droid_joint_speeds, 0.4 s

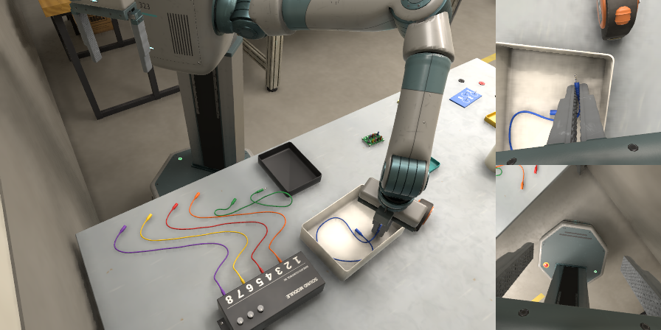R joints 142 15 -103 120 -43 71 -90, 361 7 331, 0 0 -100, 0 -100 0, 128. L joints -34 113 -2 90 -71 65 -19, 426 689 28, -18 6 -98, 35 94 0, 5. Torso joints 636. Camera 973 539 793, -63 -22 -74, -32 95 -1

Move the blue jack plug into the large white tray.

[0.00, 0.00, 0.00, 0.00, 0.00, 0.00, 0.00, 0.00, 0.00, 0.00, 0.00, 0.00, 0.00, 0.00, 0.00, 1.00, 0.000]
